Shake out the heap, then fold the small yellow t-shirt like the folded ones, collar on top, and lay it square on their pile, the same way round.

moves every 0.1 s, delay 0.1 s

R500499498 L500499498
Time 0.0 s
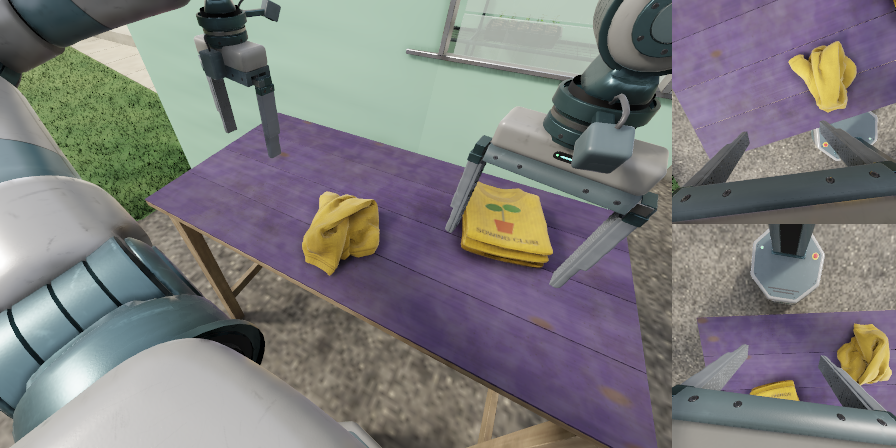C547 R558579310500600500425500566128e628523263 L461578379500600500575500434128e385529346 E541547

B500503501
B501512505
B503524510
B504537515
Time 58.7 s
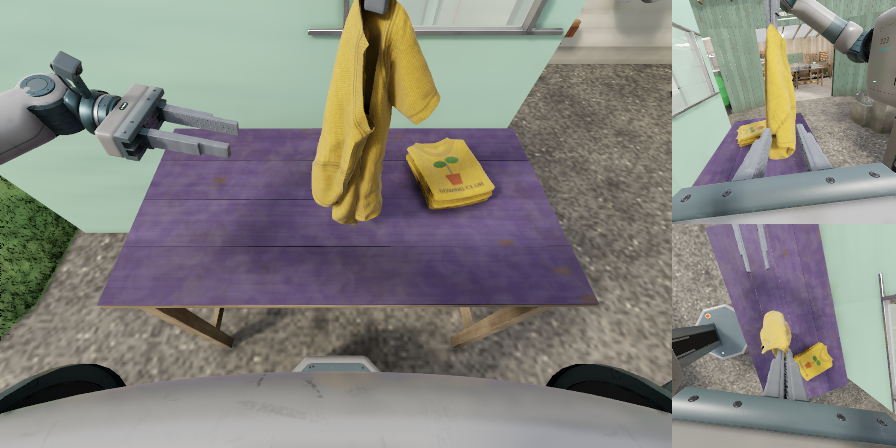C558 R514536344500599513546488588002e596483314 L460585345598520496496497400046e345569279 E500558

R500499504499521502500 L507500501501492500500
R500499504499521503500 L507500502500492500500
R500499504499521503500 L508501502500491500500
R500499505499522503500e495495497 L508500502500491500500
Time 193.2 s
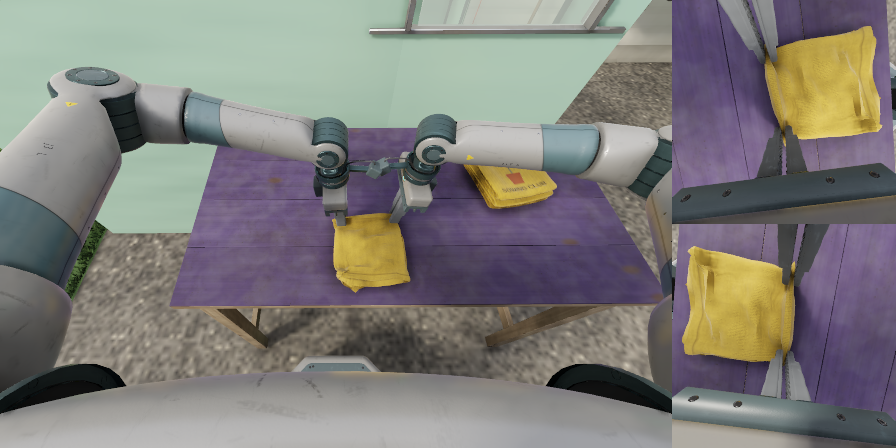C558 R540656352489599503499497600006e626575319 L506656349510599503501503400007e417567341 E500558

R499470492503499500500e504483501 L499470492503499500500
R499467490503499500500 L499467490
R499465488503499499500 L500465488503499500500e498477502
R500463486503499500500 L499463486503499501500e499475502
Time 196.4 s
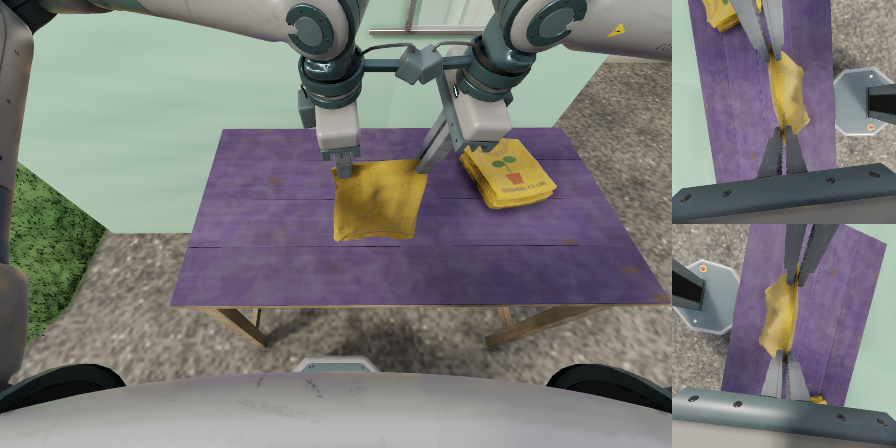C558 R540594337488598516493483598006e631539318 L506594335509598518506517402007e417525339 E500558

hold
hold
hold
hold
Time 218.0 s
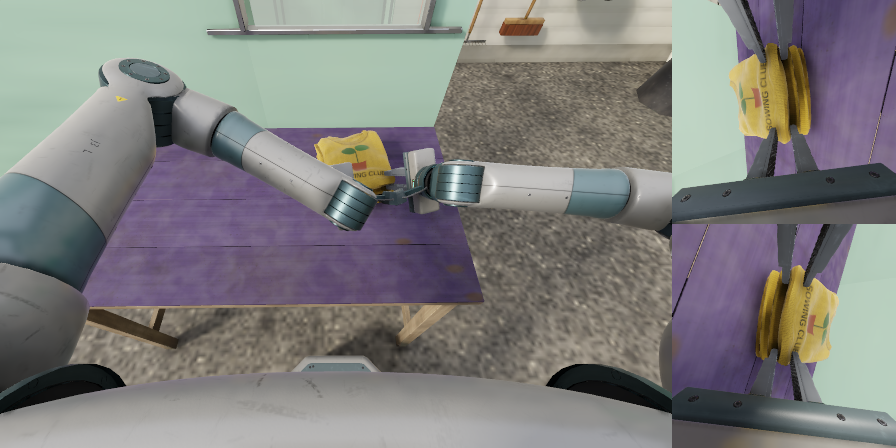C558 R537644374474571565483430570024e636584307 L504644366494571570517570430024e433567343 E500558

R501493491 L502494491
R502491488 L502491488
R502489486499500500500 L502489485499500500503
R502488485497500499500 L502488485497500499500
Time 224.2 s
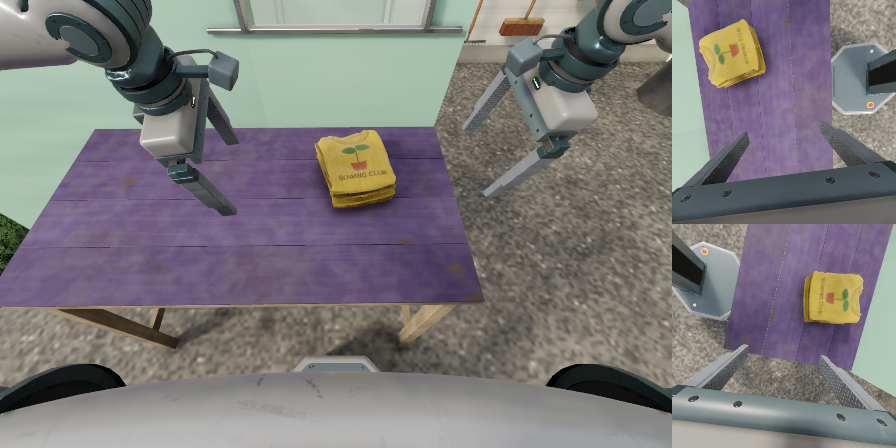C558 R566595343488598516491483598127e651543297 L458594333509598518509517402128e368539315 E500558

done
